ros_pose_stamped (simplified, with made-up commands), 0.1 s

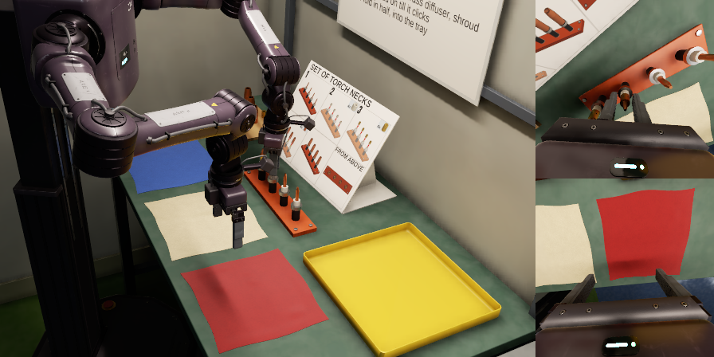R 400 -244 161, 0 0 -100, 49 -87 0, 110. L 478 123 91, 0 0 -100, -10 -99 0, 27. Base. Camera 550 -1287 970, -5 84 -54, 100 8 3
right_pose: {position: {x: 0.3999, y: -0.2440, z: 0.1608}, orientation: {x: -0.968, y: -0.251, z: -0.001, w: 0.001}}
right_gripper: {position: 0.1100}
left_pose: {position: {x: 0.4781, y: 0.1231, z: 0.0910}, orientation: {x: -0.999, y: 0.051, z: 0.002, w: 0.001}}
left_gripper: {position: 0.0269}
base: {forward: 0.0000, left: 0.0000, turn_left: 0.000}

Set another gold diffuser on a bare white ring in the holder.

right_pose: {position: {x: 0.3998, y: -0.2439, z: 0.1609}, orientation: {x: -0.968, y: -0.251, z: -0.001, w: 0.000}}
left_pose: {position: {x: 0.4781, y: 0.1232, z: 0.0963}, orientation: {x: -0.999, y: 0.051, z: 0.001, w: 0.001}}
